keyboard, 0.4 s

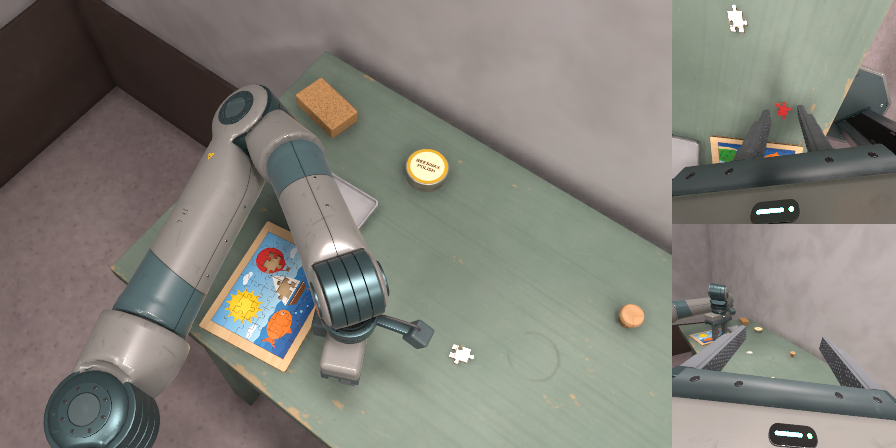R 320 673 -106, -6 7 100, 100 -4 6, 128. L -8 951 277, 0 100 0, -22 0 -98, 46. Camera 995, -3 89 46, 100 3 0

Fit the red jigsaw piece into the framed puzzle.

L> a1 f6 x9
